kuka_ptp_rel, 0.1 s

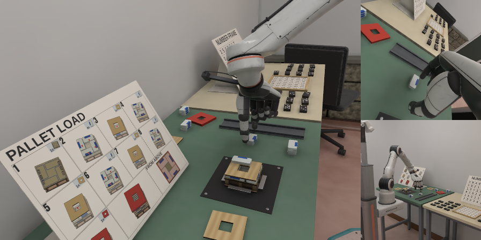R joints -23 27 100 -58 89 107, 575 85 67, 0 2 -100, -10 -99 -2, 48, tips 21 18 177, 21 114 178, 9 62 105, -14 57 93, -30 54 83. Torso joints 479. Base. Camera 419 871 483, 41 -81 -42, -90 -42 -9

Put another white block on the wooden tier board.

PTP_REL {A1 1.09, A2 0.10, A3 0.60, A4 0.01, A5 -1.18, A6 0.43}
GRIP(48.4)
